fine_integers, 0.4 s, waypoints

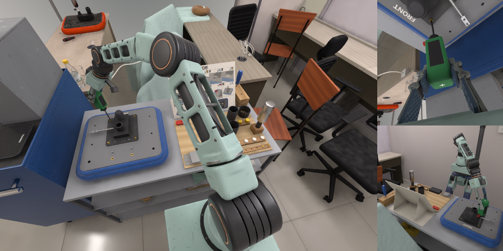R 683 426 258, 29 51 -81, -87 50 0, 41. Base. Camera -8 117 773, 61 -14 -78, -23 -97 0
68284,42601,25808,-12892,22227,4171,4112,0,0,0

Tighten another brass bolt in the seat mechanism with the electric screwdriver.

68284,42601,24908,-13027,22271,4187,3166,25,45,2
